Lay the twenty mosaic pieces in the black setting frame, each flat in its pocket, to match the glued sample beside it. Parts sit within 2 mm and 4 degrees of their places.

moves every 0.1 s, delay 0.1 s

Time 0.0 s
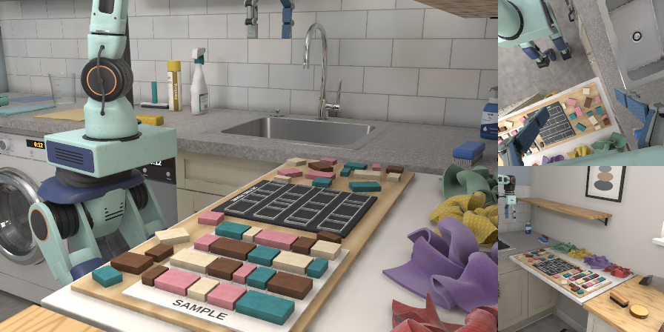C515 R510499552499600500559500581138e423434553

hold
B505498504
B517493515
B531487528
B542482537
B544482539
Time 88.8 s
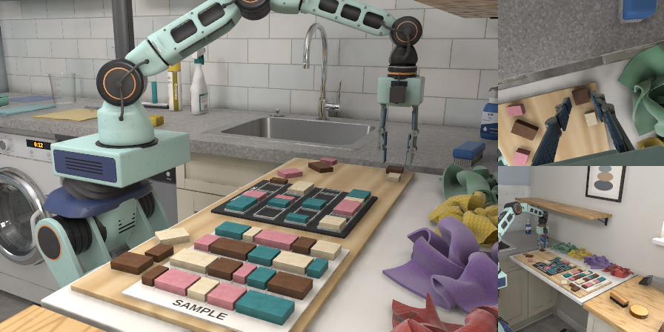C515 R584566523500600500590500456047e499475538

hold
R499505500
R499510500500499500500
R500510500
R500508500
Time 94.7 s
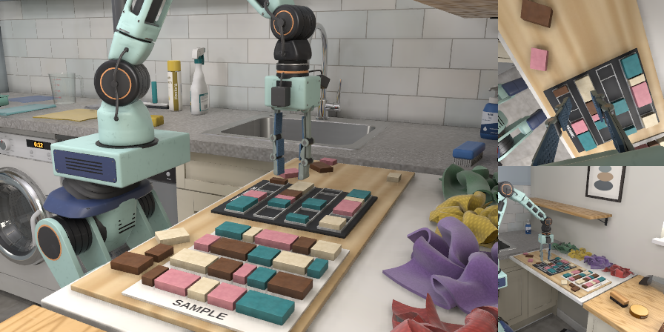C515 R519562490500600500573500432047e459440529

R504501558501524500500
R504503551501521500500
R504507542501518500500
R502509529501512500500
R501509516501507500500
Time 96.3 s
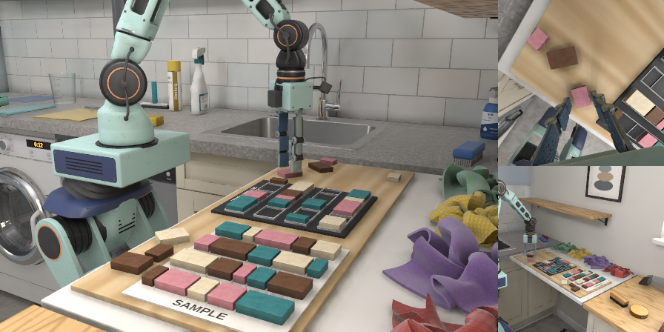C515 R520569517500600500542500409047e459440538

hold
hold
hold
R500500500500499500483
hold
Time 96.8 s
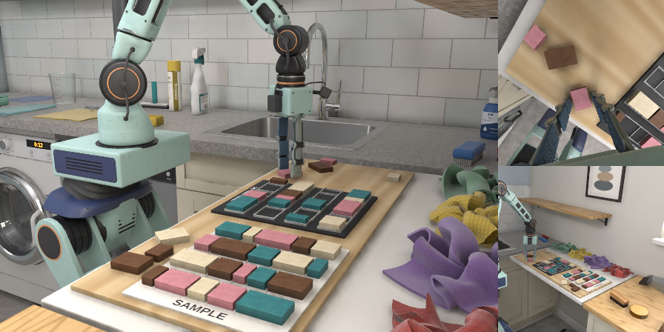C515 R520570517500600500543500410047e459441538

hold
hold
hold
hold
R500498500500500500493
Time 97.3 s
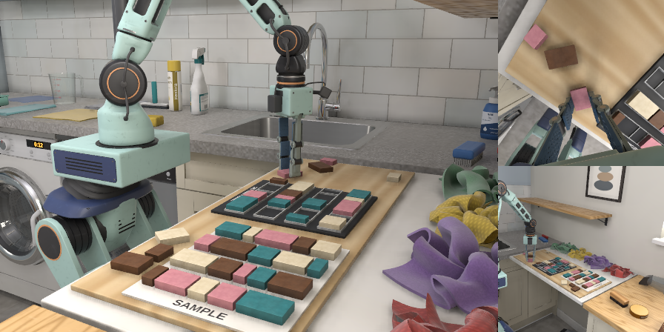C515 R520570517500600500543500410035e459441538

R500489500500500500504
R499479498500499500500
R495478487500493500500
R489482474500484500500
R483491460500476500500
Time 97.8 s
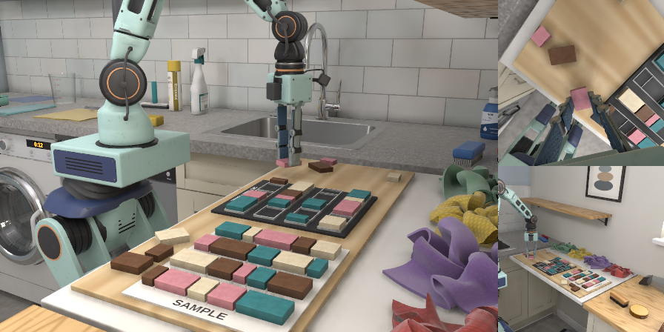C515 R517561509500600500558500419035e452438535

R479497450500470500500
R481503453500471501500
R484507460499475501500
R489509474498483500500
R494509485499491500500
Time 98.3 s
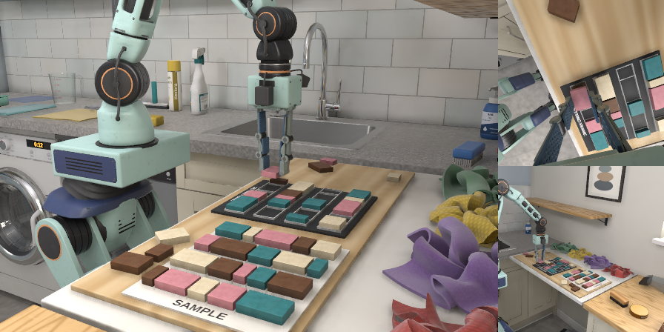C515 R509564488500600500587500450035e452438527

R498506494499496500500
R500502499
hold
hold
hold
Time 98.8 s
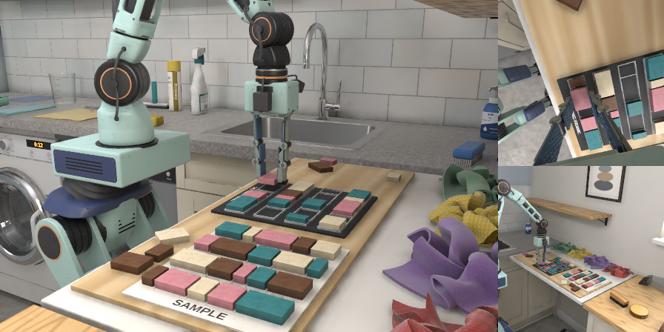C515 R508565487500600500588500452035e453438527

R500504499500499500500
R500509499
R500510500
R499508500
hold
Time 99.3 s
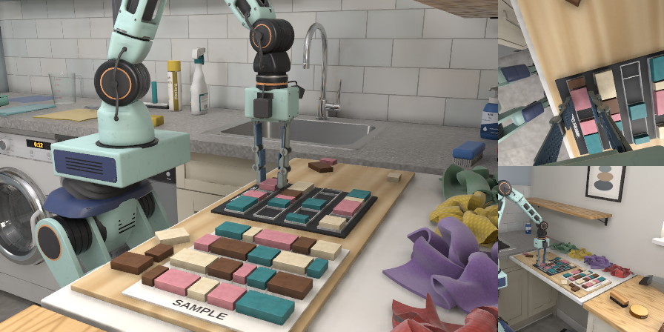C515 R508569487500600500588500453035e456439526

R500501500
hold
hold
R501500500500500500512
hold
hold
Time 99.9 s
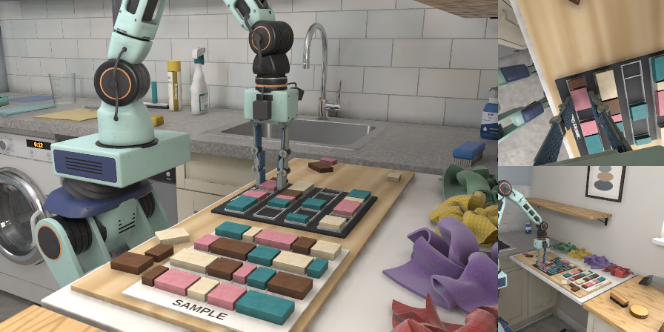C515 R508569487500600500588500453038e456439526

hold
hold
hold
R499492500
R501484502501499500500
R508483510501494500500
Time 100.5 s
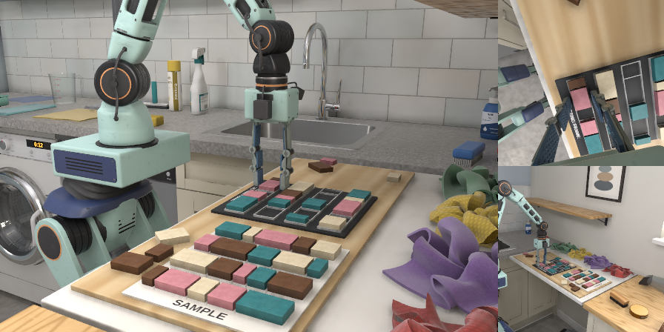C515 R508567487500600500588500453047e454439527

R516488521500488500500
R525494533499481500500
R530498540500477500500e511504513
R533500543500475500500e515506513
R533501544500475500500
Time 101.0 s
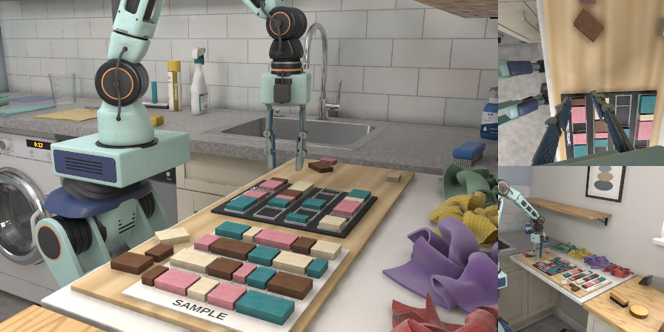C515 R520562503500600500599500483047e456439532

R532500544500475500500
R532501543500475500500
R529504538500477500500
R524506532501482499500
R516508522501488499500
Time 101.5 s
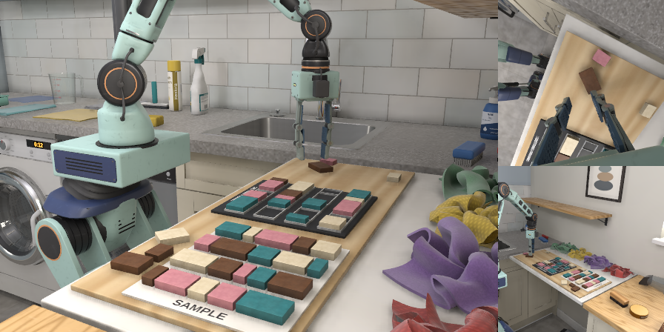C515 R538564527499600500595501531047e466444537

R509509512501493499500
R504506505500497500500
hold
R500500500
hold
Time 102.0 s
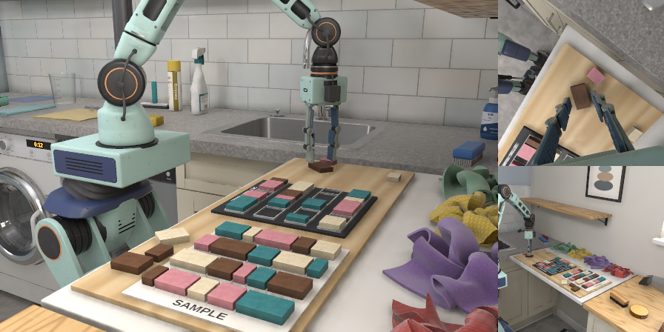C515 R540566530499600499593501537047e469446538

hold
hold
R500504499
R499509499
R499511499
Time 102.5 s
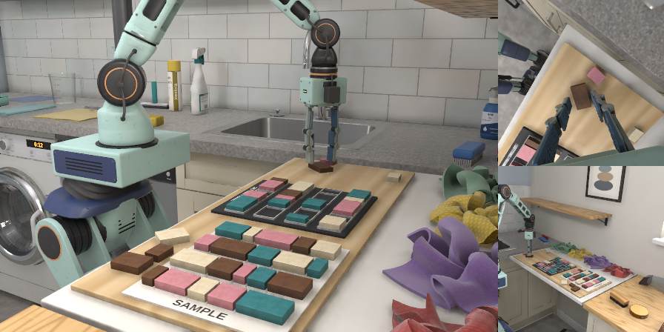C515 R540568530500600500593500537047e470446538

R500508499
R500504500
R500501500
hold
hold
R500500500500500499483
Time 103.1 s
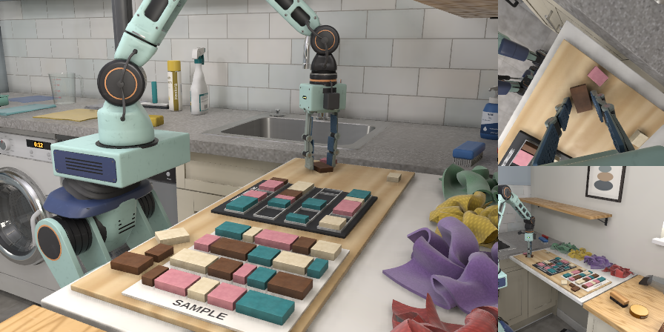C515 R540570530500600500593501537047e471447538

hold
hold
hold
hold
hold
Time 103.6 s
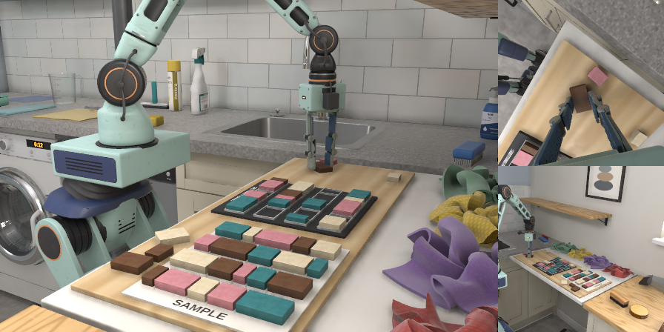C515 R540570530500600500593500537035e470447538

R500494500500500500493
R500484500500500500504
R499478492501503500500
R497479478501509501500
R496486462500516501500
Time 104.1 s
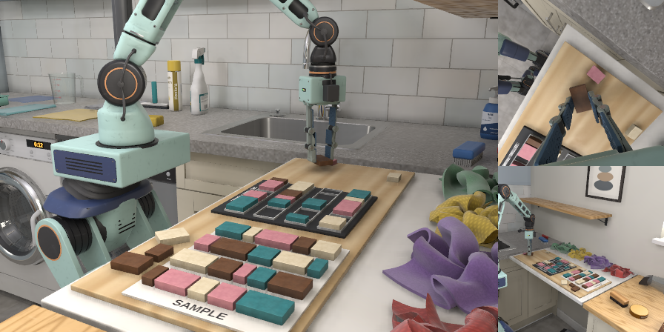C515 R540563528501600500594499534035e466444537

R494494448500522500500
R492499440500525500500
R492500438500525500500
R493500439499525500500
R492500438499526500500
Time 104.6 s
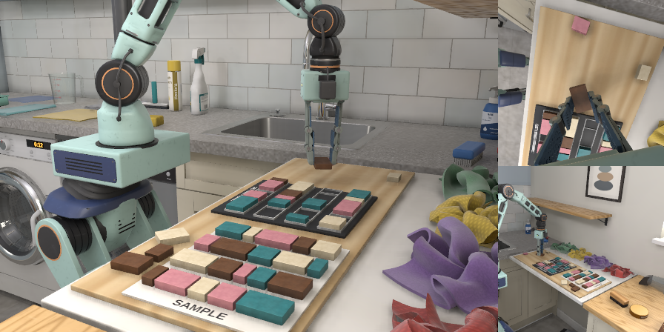C515 R536561498500600501600500491035e469446528

R493502444499523500500
R494505450499521500500
R495508463499515500500
R497509476499509499500
R499507489499505499500
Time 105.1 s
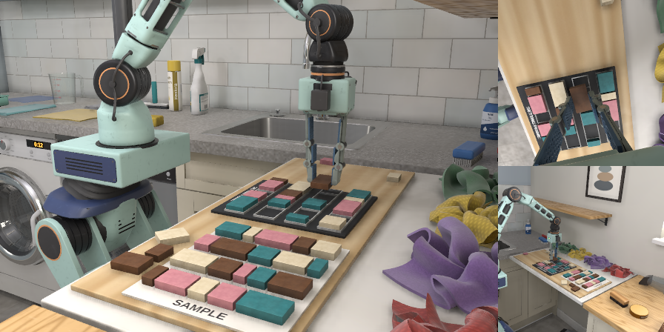C515 R533564471500600500589500454035e474450520

R499503497
hold
hold
hold
hold
R501504500
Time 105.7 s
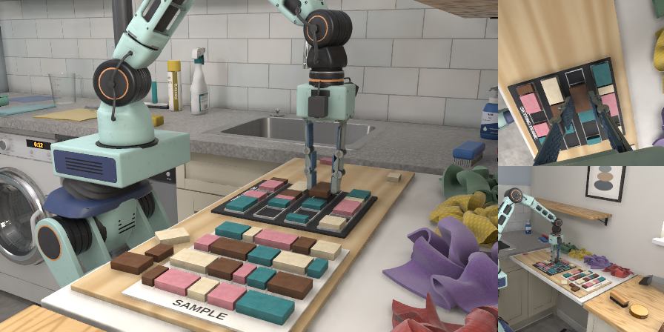C515 R533565470500600499588499452035e475451520

R501508501501499501500
R501510501
R500508500
hold
R500501500
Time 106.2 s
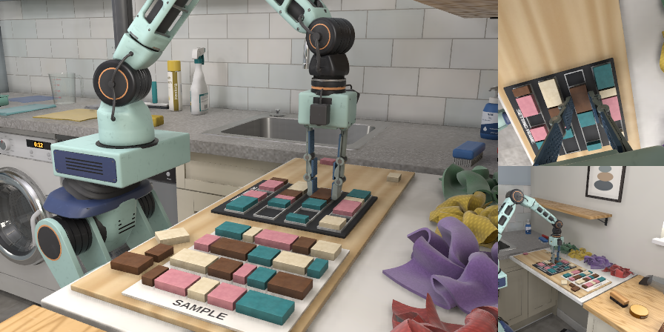C515 R533569470500600500588501453035e477452519

hold
hold
R500501500500500500512
hold
hold
hold
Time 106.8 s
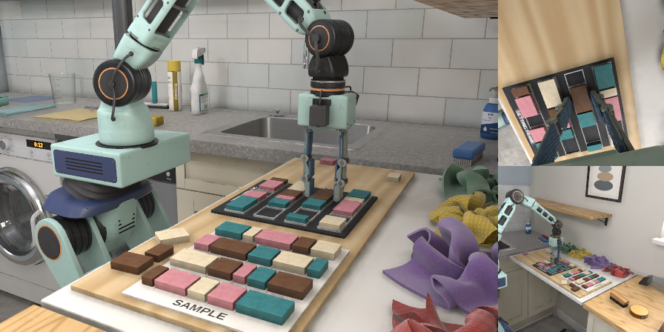C515 R533569470500600500588500453047e477452519

hold
hold
R500491500
R501483502
R503483515500501500500
R506488530
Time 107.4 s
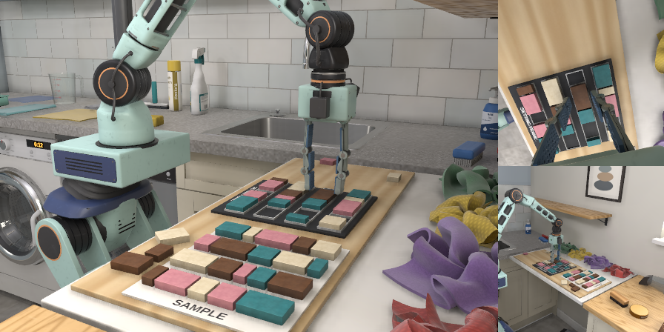C515 R534564472500600500588500453047e475450521

R509494545500502500500
R511498556500503500500
R512500561500503500500
R513500562500503500500
R512500562501504500500
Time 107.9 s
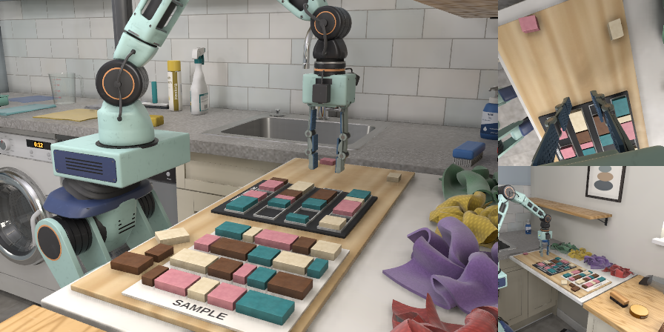C515 R540562502500600499586500448047e471447534

R512500561501504500500
R512500561501503500500
R512501561501503500500
R511504553500503500500
R509507545500502500500
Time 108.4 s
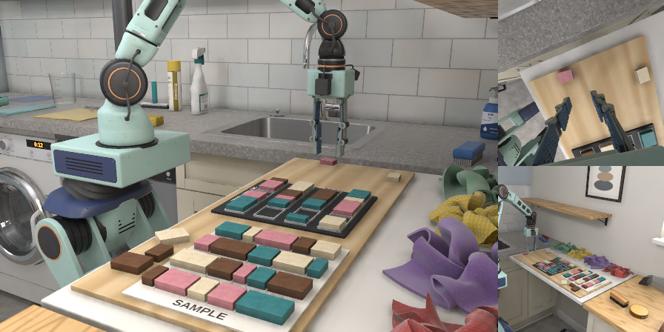C515 R546563537500600499582500442047e471448546

R506509529501501500500
R504509517e504505510
R501506506
hold
hold
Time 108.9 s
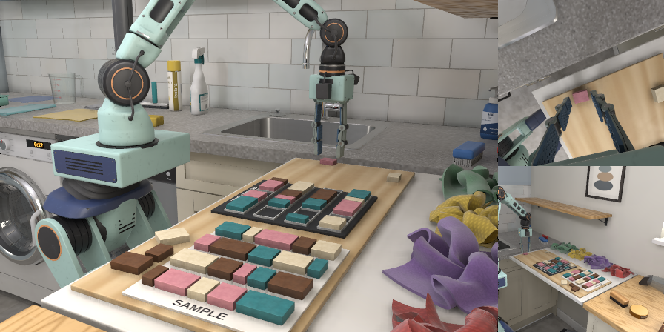C515 R547566544500600500581500442047e473450551

R500500500
hold
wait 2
R500504500
R500509501
R500510501
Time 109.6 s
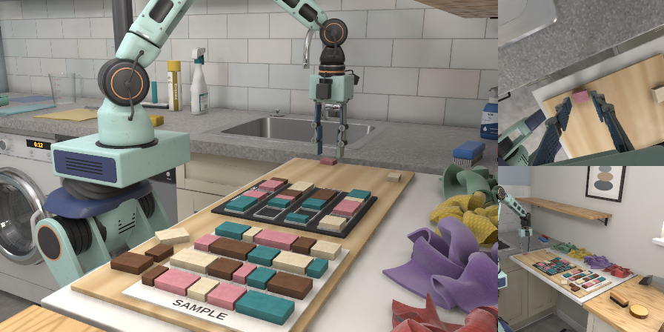C515 R547568544500600500581500442047e473451551

R500508500
R500504500
hold
R500500500
hold
R500500500500500500483
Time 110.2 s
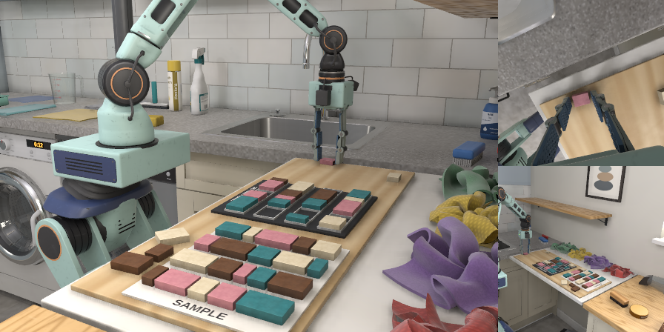C515 R547570544500600500581500442047e474451551

hold
hold
hold
hold
hold
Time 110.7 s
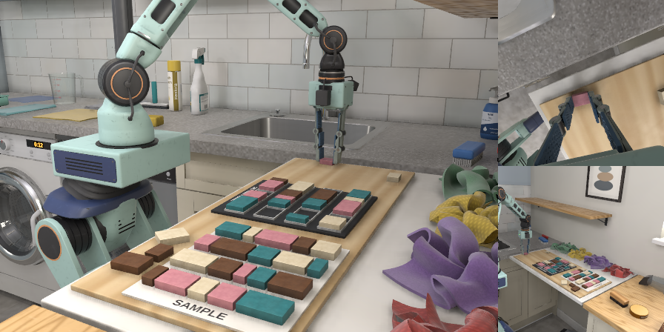C515 R547570544500600500581500442035e474451551

R500498500500500500493
R500489500500500500504
R500479498
R498478488
R496484475500499500500
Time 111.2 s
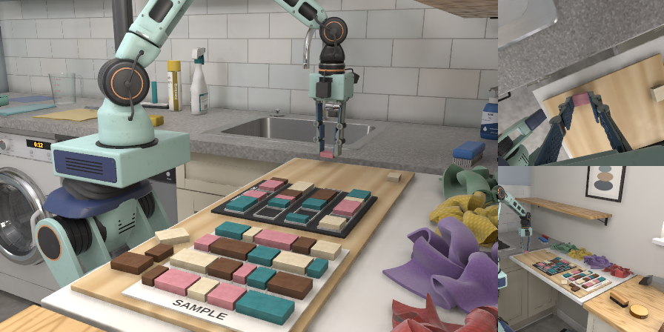C515 R547562540500600500582500442035e471449550

R494491460500498500500
R493497450500497500500
R493500447500497500500
R493500447499497500500
R492500448499497500500
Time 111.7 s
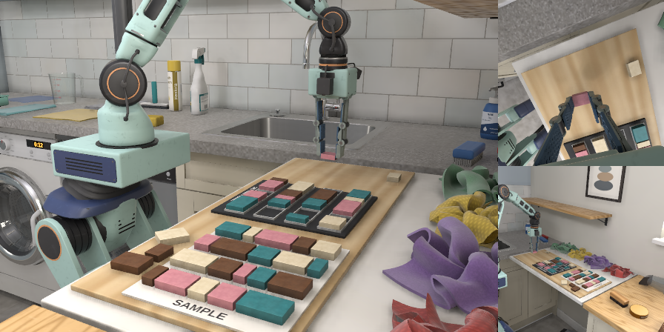C515 R544561516500600500584500446035e471447539

R492500448499497500500
R492500446499497500500
R493501448500497500500
R494503454500497500500
R495506463
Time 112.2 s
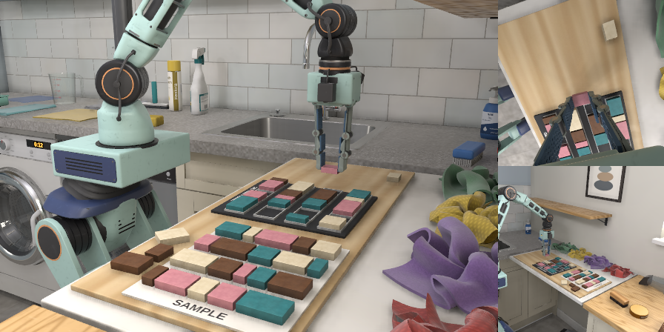C515 R540562488500600501587500451035e474449528

R496509474499499500500
R498509485
R499506494
hold
hold
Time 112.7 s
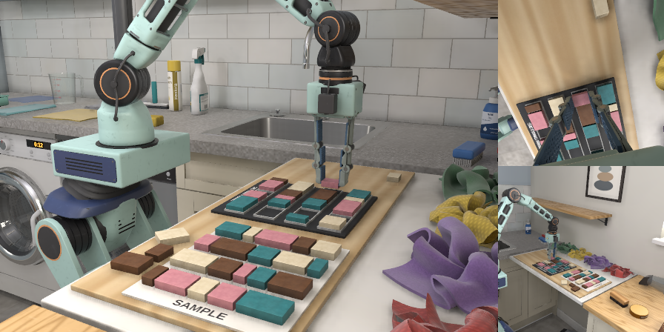C515 R539565480500600500588500452035e476451524

hold
hold
R500504500500499500500
R500508500500499501500
R500510500
R500508500
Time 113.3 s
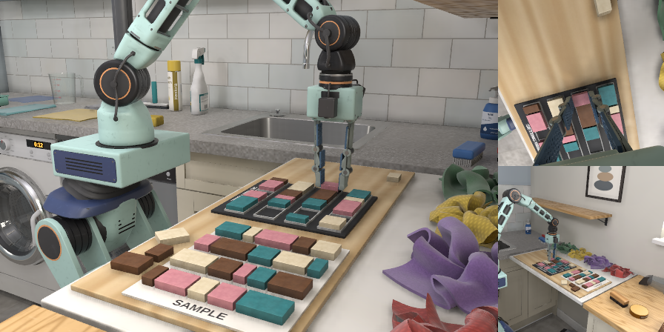C515 R539568480499600500588501453035e478452524

hold
R500501500
hold
hold
R500501500500500500512
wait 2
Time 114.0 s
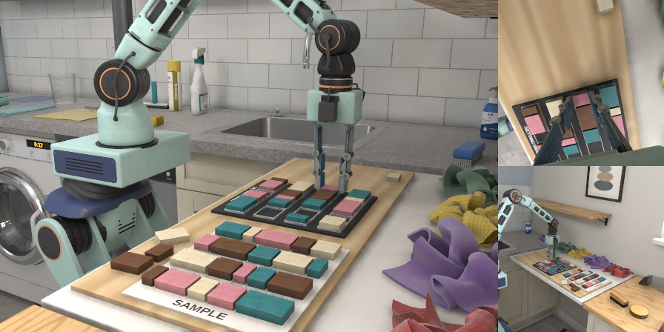C515 R539569480500600500588500453037e478452524

hold
hold
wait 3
R500491500
R501483501500498500500
R507483505500492500500
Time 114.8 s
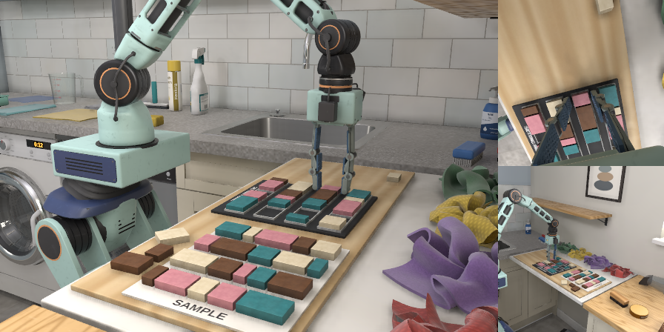C515 R539566480500600500588500453047e477451524

R514488509500485500500
R522494514500477500500
R526499517500471500500
R528500519500468500500
R528500519500468500500
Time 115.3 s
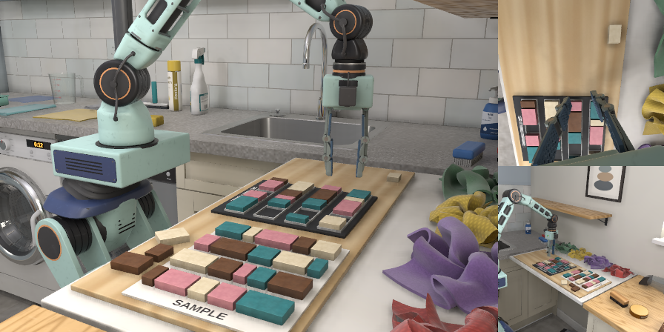C515 R550562488499600500600501498047e480454524

R528500519500468500500
R528501519500468499500
R529500519500468499500
R529500518500469500500
R529500520500468500500
